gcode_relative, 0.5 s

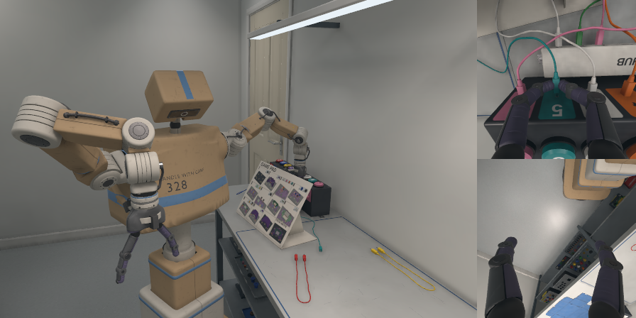R 338 -319 270, 0 0 -100, 0 100 0, 126, tips 0 -74 146, 0 74 147. L 87 707 105, 0 0 -100, -87 49 0, 4, tips 0 10 144, 0 -10 145. Base. Camera 956 -665 699, -67 70 -25, 73 69 0

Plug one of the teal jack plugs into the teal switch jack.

T1 G91 G1 X-0.3 Y-1.2 Z-0.3
T2 G91 G1 X6.3 Y9.5 Z2.0 A0.0 B0.0 C0.0 S0.0
